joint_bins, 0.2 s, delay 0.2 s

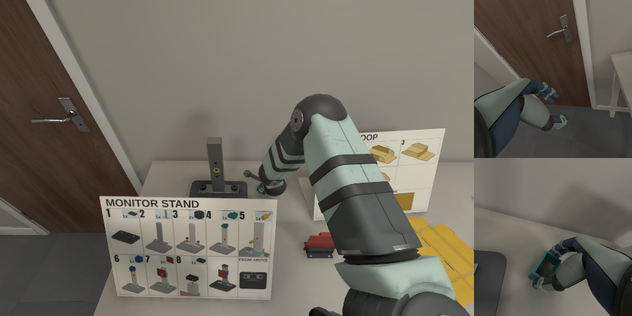R joints 112 15 5 102 27 28 56, 538 -337 30, 29 16 -94, 49 -87 0, 48, tips 13 4 105, 20 65 105, 5 65 105, -9 36 47. L joints 159 45 -21 109 -10 -5 -22, 505 394 213, 15 -40 -91, -96 -27 -4, 34, tips 13 -16 104, 20 -62 105, 5 -62 106, -8 -34 55. Torso joints 737. Base. Head -24 46. Camera 128 -32 692, 63 -29 -72, -41 -91 0

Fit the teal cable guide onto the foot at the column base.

131 133 113 132 89 133 85 105 128 128 128 128 128 128 128 128 128 128 128 128 128 128 128 128 128 128 128 107 128 128 128 128 128 128 128 128 128 128 128 128 128 128 128 128 128 128
